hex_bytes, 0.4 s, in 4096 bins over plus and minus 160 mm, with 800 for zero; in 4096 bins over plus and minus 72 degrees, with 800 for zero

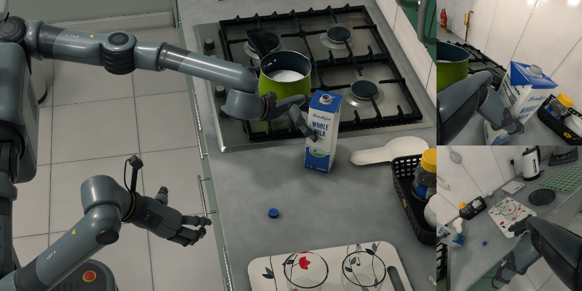R -106 1169 1004, 32 60 73, 74 33 -59, 96, tips 17 -13 122, 29 106 124, 6 107 125, -18 107 121. L 230 1250 1350, 76 51 -41, -48 1 -88, 81, tips 17 1 124, 28 -96 125, 6 -98 125, -17 -97 121. Camera 1379, -2 70 72, 100 3 0

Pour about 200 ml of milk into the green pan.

8018008018008008000008008008008008008008008008008008008007FB7F880F8008008002598057F18027FE8157F680081A800803816800
